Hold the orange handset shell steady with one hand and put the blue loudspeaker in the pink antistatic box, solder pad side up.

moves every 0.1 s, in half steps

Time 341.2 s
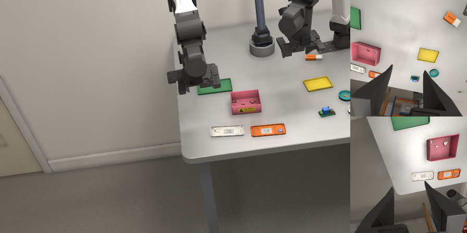C543 R485713506501600499599499510075 L567712537499600500599501510075

R500500500500500500485 L500500500500500500460
R506502496498494496500 L500500496498500500460
R516506492494482492500 L498502490498500500460
R532512483488466482500 L494506474494502500479
R550516475482448474500 L489510456488502500500
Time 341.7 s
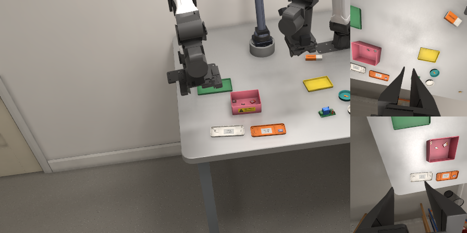C543 R487714506504600498599497517071 L567713536499600499599501511019

R563520465475434466500 L483518432482504502500
R571522459471426465500 L476522410476506502500
R573524455467422463500 L472526392470506503500
R573524453463420463500 L470530381466508501500
R575524453461420463500 L470532377464508501500
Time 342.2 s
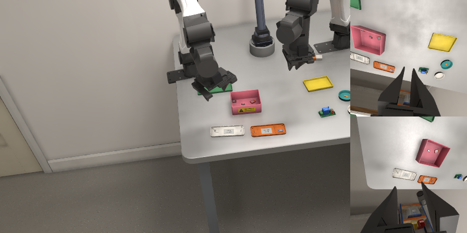C543 R498718502524597491582485555060 L562717521498599487600504508019

R577524451459418463500 L470534377464508499500
R577524451457418463500 L468538377466508499500
R579526451455418463500 L468542377466508497500
R579528453453420461500 L468548381468508497500
R581528453451420461500 L468552389470508495500
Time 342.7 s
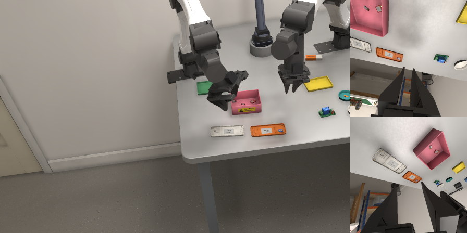C543 R509725497547588489547486587060 L556725501498595470600504504019

R581530455449420461500 L470552403474508494500
R581534455447422461500 L473552416478506496500
R577540459451432465500 L477550434
R569546461460446473500 L481546450488502500500
R559542465468462481500 L483536462
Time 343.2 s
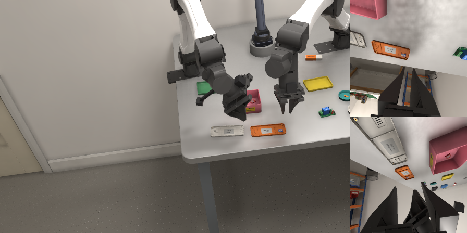C543 R521734492565576493510501600060 L552735489499592462600502501019

R545532469476476486500 L488526472
R532518475482486490500 L492516480
hold
R514502486 L498504490
hold
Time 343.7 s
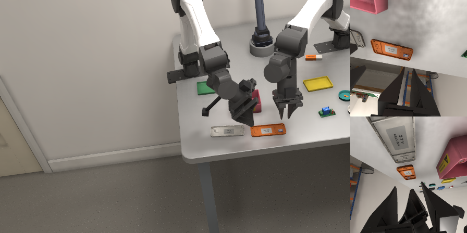C543 R525737489568573492503509600060 L550737487498592460600503501019

hold
hold
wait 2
R506508496496496500500 L498504494
R510514492496492502500 L496506494498502498500
R510522490494492504500 L494510492
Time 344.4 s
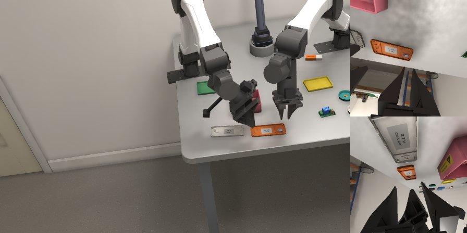C543 R526738489568573492501509600060 L550737487498592460600503501019

R510528486494490506500 L492512492500504498500
R506532486494492508500 L492516494
R504538486498494508500 L492518496502504496500
R502544488500496508500 L492520500504504496500
R500544488504498506500 L492522500504504496500
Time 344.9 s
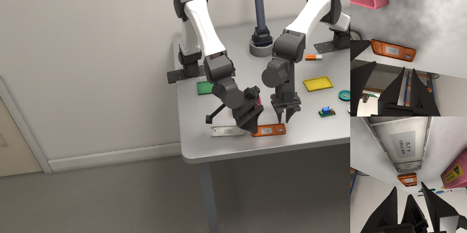C543 R527745488566575496497507600060 L548740485497592460600503500019

R500538490504498506500 L496524504504504494500
R500528490502498504483 L498524504506504494500
R500518492 L500524504
R498510494 L500524502
L502522504504502496500
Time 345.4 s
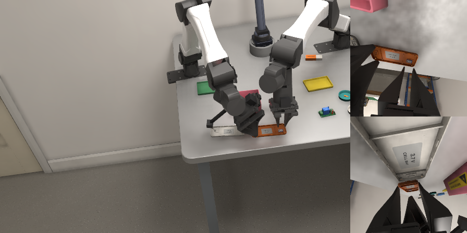C543 R527749488565576498497505600046 L547743485499592462600501499019

L502522504504502496500
R496510496498500504500 L500520502504502496500
R494512498 L500514502
R492514498500500506500 L500510502
hold
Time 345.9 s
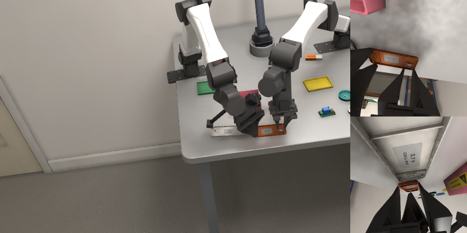C543 R527749488565576498497504600046 L547746485499593463600500498019

hold
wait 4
L502508504
L502510504
L502512504
L502512502502502498500
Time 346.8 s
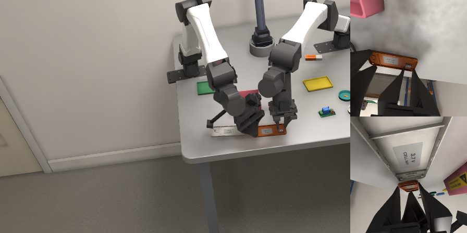C543 R527749488565576499497504600046 L547746486500593464600500498019

L500512500502502498500
L500514498502502498500
L500514498
L500512500
hold
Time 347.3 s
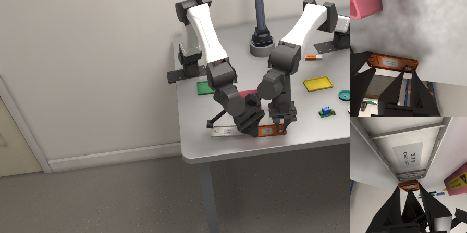C543 R527749488565576499497504600046 L547748486500593464600499498019

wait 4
L502508502
hold
L502510502502502498500
hold
hold
hold
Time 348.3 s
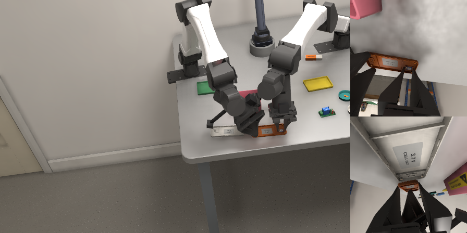C543 R527749487565576499497504600046 L547748486500593464600499498019

hold
L502510502502500498493
hold
L502510502
hold
hold
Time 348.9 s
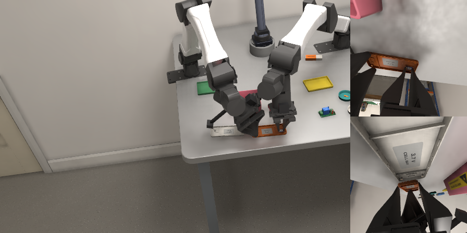C543 R527749487565576499497504600046 L547748486500593464600499498014

hold
L502508502
L502504502
L502498504500500500500
L504490504
L508480508500502500500
L512468510498502500500
L516448526500514502500
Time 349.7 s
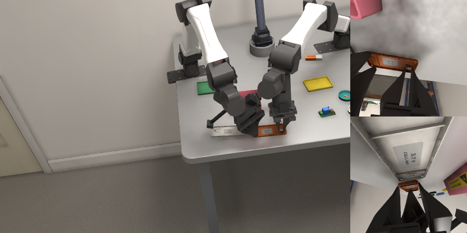C543 R527749487565576499497504600046 L547746486500593464600499498014

L517430546500534502500
L507424568502554502500
L492432584502570504500
L476450596502580504500
L464468601502584504500
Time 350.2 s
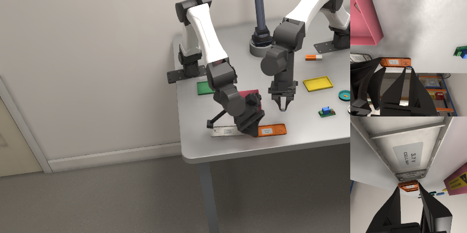C543 R527749487565576499497504600046 L550735499491594467596499473014

L450480595500586504500
L436486585498586506500
L419490569494586510500
L407494550490586512500
L403496530486576514500
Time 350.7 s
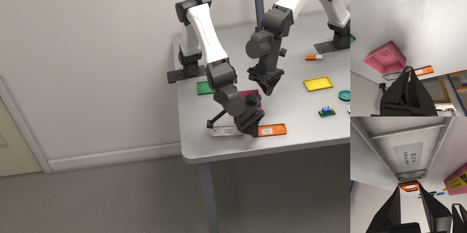C543 R527749487565576499497504600046 L539732516476594476572501431014

L404498510484560516500
L418502495486544514500
L436502489
L456502489492516508500
hold
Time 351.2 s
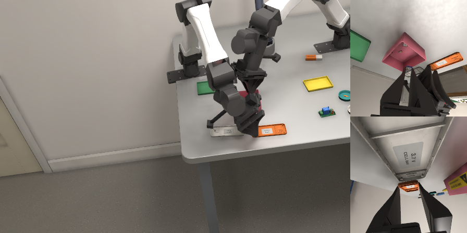C543 R527749487565576499497504600046 L526732517463590478551500414014

L488502496
hold
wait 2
L494506500500502502500
L492512502
L492522504502500502500
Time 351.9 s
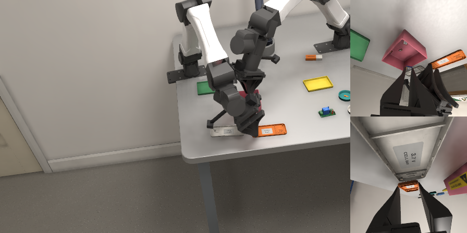C543 R527749487565576499497504600046 L525733517462590478550500413014

L492534504502500504500
L492544504
L492552502
L488552498
L486548496
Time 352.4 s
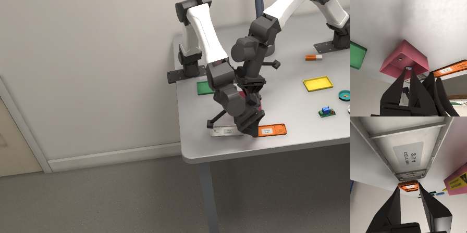C543 R528749487565576499497504600046 L526741519463591480550501413014

L486542494498498506500
L486534494
L488524494
L488516496500498504500
hold
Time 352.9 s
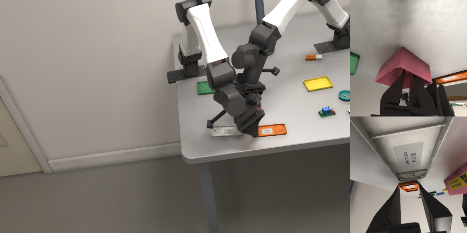C543 R528749487565576499497504600046 L525747518462590479550501414014

L492506498
hold
hold
L494504498
L494506500502500502506
hold
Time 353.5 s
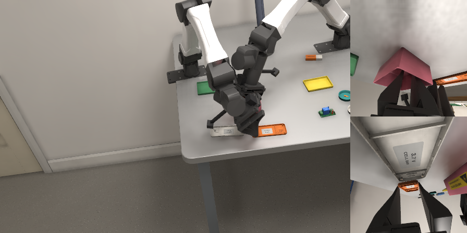C543 R528749487565576499497504600046 L525748518462590479551501414020

L494506500
L494504500
hold
R492510498498500506500
R494508496498500504517 L494502500
R496506496 L494496500500500502500
R498504494496500502500 L496488500
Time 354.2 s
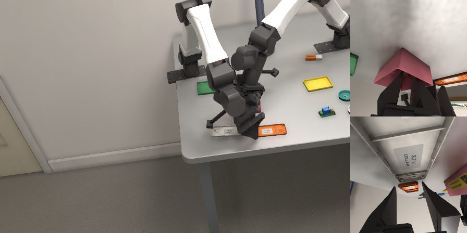C543 R527749487564576499497504600063 L524748518462590479550501414020

L496474502
R498500494 L498458502
R500490494494498500500 L502436504
R498476494490500498500 L510422508
R492448492484500496500 L528420517
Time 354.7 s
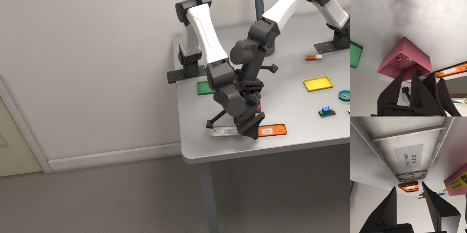C543 R527748487565576498497505600063 L523740517460589477550501414020

R484424492478504494500 L551430529506500496520
R472418491476506494500 L563446535
R462428493480510496500 L563462535
R462450493484510496500 L550476527
R468468495 L536484521
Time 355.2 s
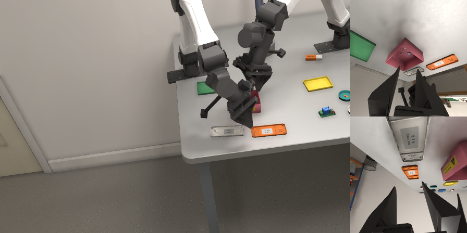C543 R523735486567573486502517599063 L531729521461590478551502414040

R478484496494504500500 L520490514502502498500
hold
hold
L504498504
hold
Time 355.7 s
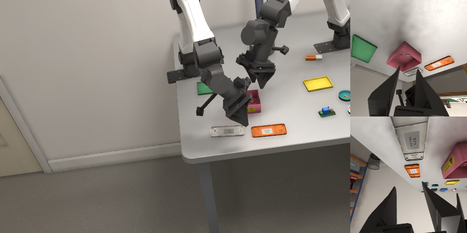C543 R520733486567572483504519598063 L534728522462590479551502414040

hold
hold
hold
hold
hold
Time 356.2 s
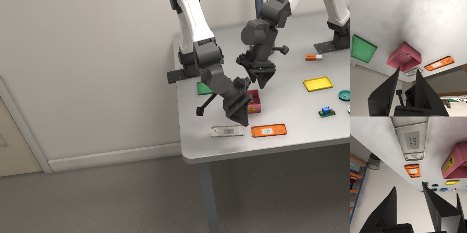C543 R520733486567572483504519598063 L534728522462590479551502414040

hold
hold
hold
hold
hold
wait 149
done
